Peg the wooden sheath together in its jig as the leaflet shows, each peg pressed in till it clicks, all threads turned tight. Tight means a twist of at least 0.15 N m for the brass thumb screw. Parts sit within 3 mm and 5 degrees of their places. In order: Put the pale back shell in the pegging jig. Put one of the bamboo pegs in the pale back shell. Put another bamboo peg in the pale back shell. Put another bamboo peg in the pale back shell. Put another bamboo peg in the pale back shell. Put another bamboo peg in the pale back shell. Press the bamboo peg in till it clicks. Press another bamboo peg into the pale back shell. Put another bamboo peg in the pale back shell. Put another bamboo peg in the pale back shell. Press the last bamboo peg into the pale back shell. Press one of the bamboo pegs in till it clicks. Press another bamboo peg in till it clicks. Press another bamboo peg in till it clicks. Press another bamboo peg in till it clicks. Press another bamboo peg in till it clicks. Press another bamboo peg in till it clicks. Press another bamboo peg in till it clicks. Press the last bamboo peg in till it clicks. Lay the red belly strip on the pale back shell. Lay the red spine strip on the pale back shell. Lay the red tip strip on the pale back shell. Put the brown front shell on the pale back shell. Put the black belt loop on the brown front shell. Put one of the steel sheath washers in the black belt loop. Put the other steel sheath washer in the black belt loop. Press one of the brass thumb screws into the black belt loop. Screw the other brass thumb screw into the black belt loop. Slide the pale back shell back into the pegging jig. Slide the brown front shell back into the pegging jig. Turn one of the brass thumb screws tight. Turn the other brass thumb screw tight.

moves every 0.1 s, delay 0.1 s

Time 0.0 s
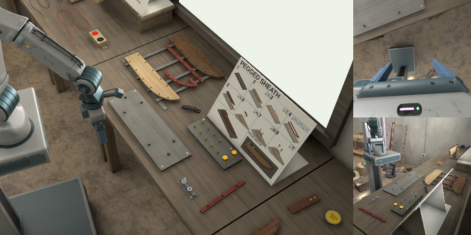C549 R424788485500600500535500406110e353680501

hold
B505500500
B516500500
B532500500
B546500501
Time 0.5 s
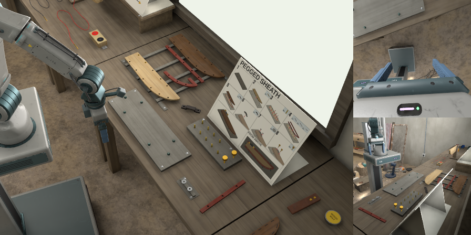C549 R427788486500600500535500406110e355680502

B555500501
B559500501
B557500501
B550500501
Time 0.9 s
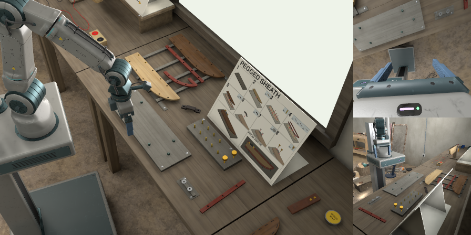C549 R449788494500600500535500406110e375680509

B538500501
B522500500
hold
hold
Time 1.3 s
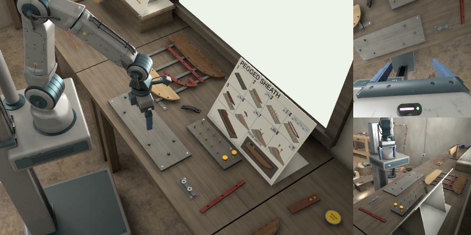C549 R462788500499600500536500407110e390680515

hold
hold
hold
hold
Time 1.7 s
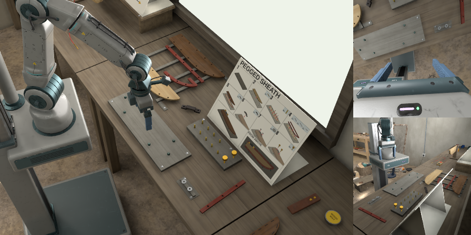C549 R462788500500600500536500407110e390680515

R500505512500494500500
R500510525500488500500
R500514535500484500500
R500515539500482500500
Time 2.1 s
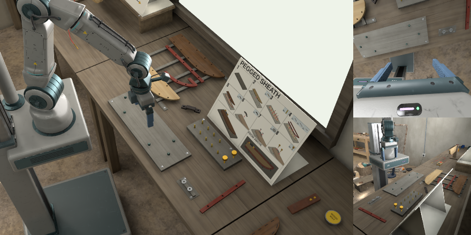C549 R461791506500600500545500411110e391680516

R500517541500481500500
R500517541500481500500
R500517541500481500500
R500516541500480500500
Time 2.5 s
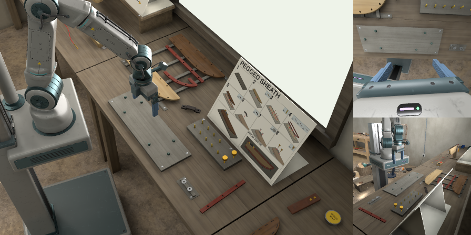C549 R461798523500600499568500426110e394681518

R500516541501480500500
R500516541501481500500
R500516541501481500500
R500516541500481500497
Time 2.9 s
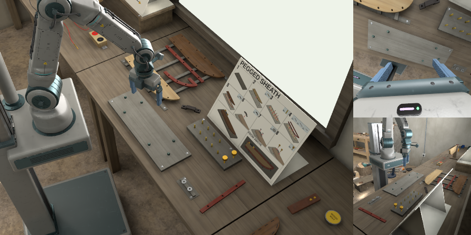C549 R461804540499600500585500448110e401683522

R500516541500481499500
R500517541500481499500
R500517541501481500500
R500516541501481500500
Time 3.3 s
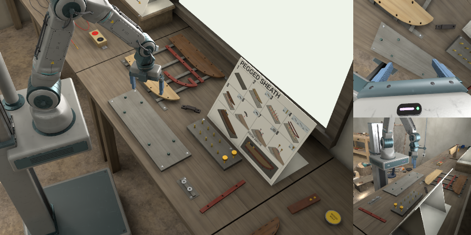C549 R461811557500600499596500474107e409686527

R500516541500481500500
R499516541500481500500
R500517541500480500500
R500517540501480500500
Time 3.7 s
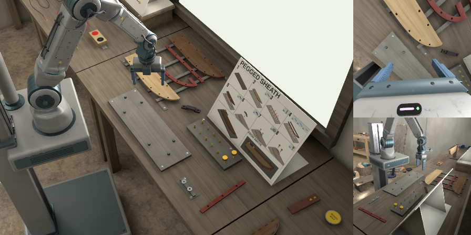C549 R461818574500600499600500501107e418691535

R500516541501481500500
R500516541500481499500
R500516541500481499500
R500516541501481500500
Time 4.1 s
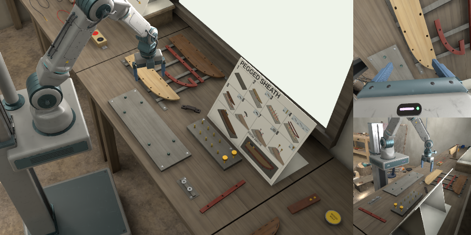C549 R461825591500600499596500529107e426698544

R500516540501481500500
R500517537500482500497
R499519527500487500500
R500519515500493500500
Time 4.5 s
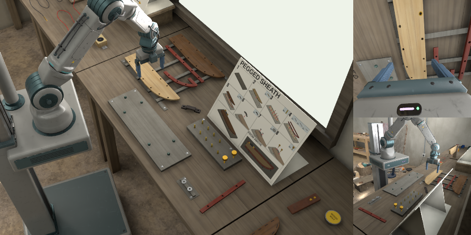C549 R460832607500600500585501553104e432707553

R501512504
R500504501
hold
hold
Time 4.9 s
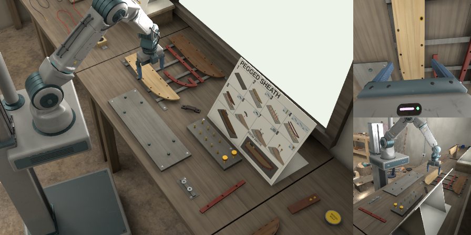C549 R460837609500600499583501556104e434712557

R499511501
R498521501501501500500
R498524501
R499519500
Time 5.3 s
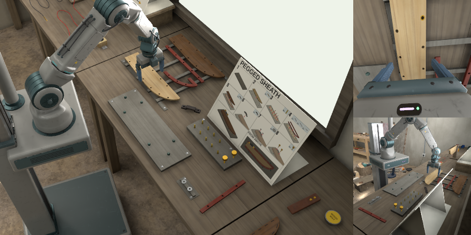C549 R460842610500600500583500555104e435714559

R500511500
R500506500
hold
hold
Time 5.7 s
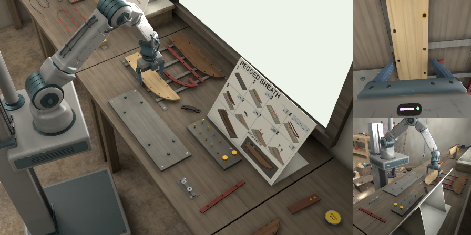C549 R460847610500600500583500555104e437717561

R500499500500500500460
R500499500500500500460
R500500500500500500460
R500500500500500500490
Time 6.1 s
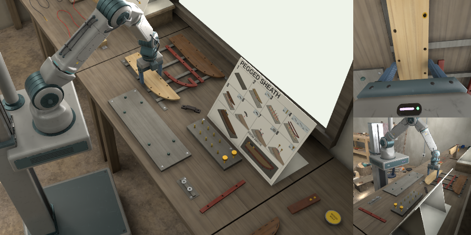C549 R460846610500600500583500555084e437717561

R500497500500500500490
R500486500500500500490
R500473497
R500469482
R501473465
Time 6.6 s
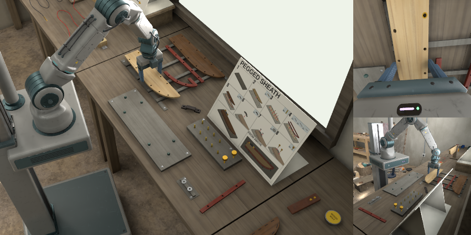C549 R460841609500600500583500555084e435714559

R503484451
R503493444
R503499442
R503500442
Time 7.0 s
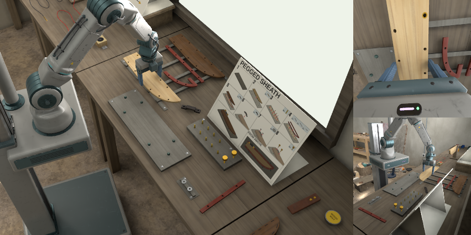C549 R461834591500600501583500555084e433705546

R503500441
R503500441
R503499442
R502500442
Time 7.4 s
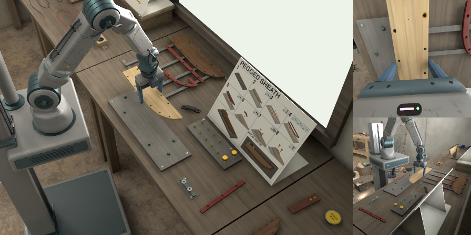C549 R462834567500600501583500556084e432700532

R502503444499500499500
R503508449
R502515466
R501519484
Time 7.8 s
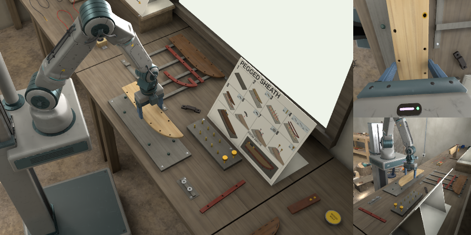C549 R463835544501600500583499556084e431698520

R500514496
R500505500
hold
hold
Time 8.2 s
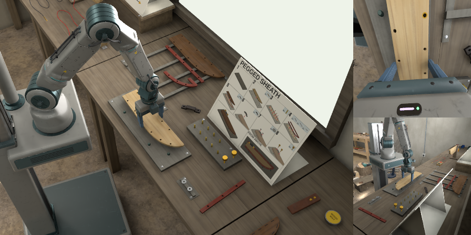C549 R463841540501600500583500556084e435701520

R496501497
R491503494501501501500
R490504493
R493504495
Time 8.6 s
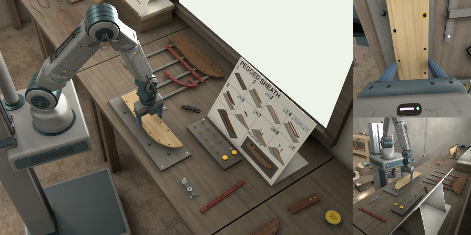C549 R462842539500600500583500555084e435701519

R496503498
R498502500
R500503500
R500504500
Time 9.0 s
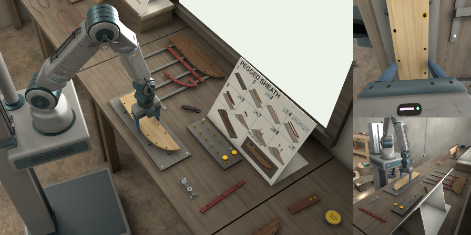C549 R460843538500600501584500555084e435702519

R500505500
R500504500
R500504500
R500503499
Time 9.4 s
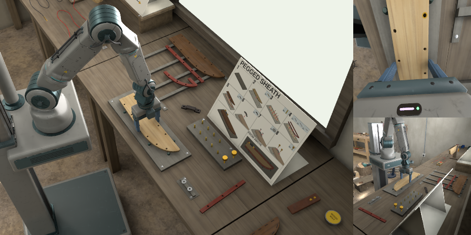C549 R460845538500600501583500555084e437703520

hold
hold
hold
R500500500500500500512
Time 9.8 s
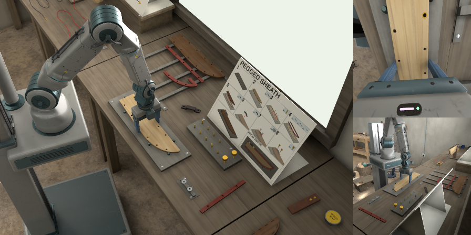C549 R460846537500600500584500555084e437704521

hold
hold
R500500500
R500498500
R501487500
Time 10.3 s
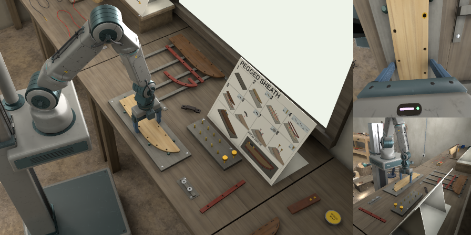C549 R460846537500600500584500555096e437704521

R502476500500501500497
R505475499500504500500
R509482500500508500493
R515490500500513500500
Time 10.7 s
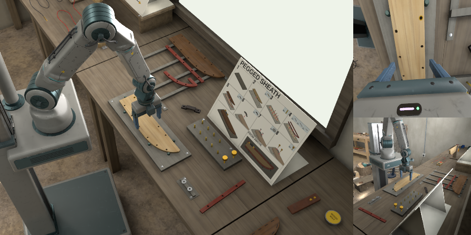C549 R461839537500600500585500553093e432699517

R518495499500517500494
R519498499500519500500
R520499499500520500493
R522500499500520500500
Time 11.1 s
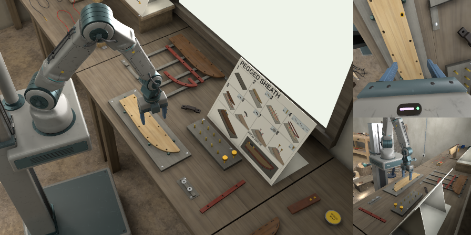C549 R468836537500600500594500533080e432699516

R522500499500520500493
R522500499500519500500
R521500499500519500494
R521500499500520500500
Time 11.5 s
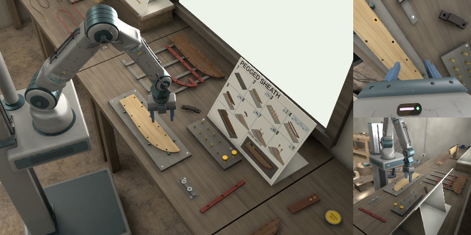C549 R477836537500600500600500505066e435701518

R522500499500520500493
R521500499500519500500
R521500499500519500493
R521499499500519500500
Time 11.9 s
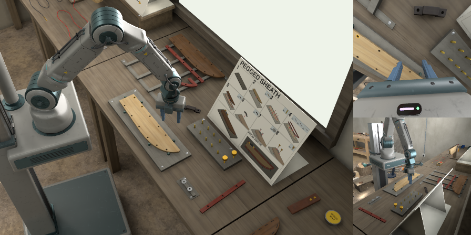C549 R485836537500600500597500476053e438705519

R521500499500520500494
R522500499500520500500
R522500499500519499493
R521500499500519499500
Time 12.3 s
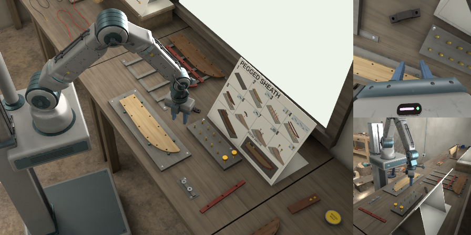C549 R494836536500600500587500450040e441708522

R521500499500519500493
R521500499500520500500
R521500499500519500496
R518502500500516500500
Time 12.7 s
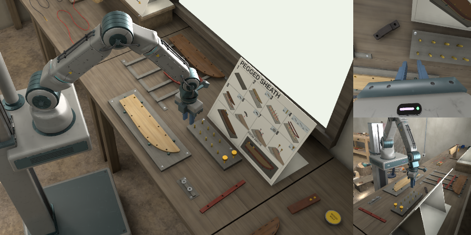C549 R503836536500600500569500428026e445712524

R514504499500513500500
R508503499
hold
R500500500
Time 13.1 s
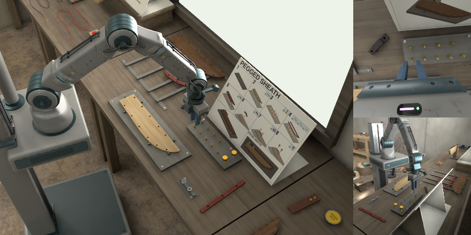C549 R509837536500600500555500417022e448715526

R500500500500501500500
hold
hold
R499509500500499500500
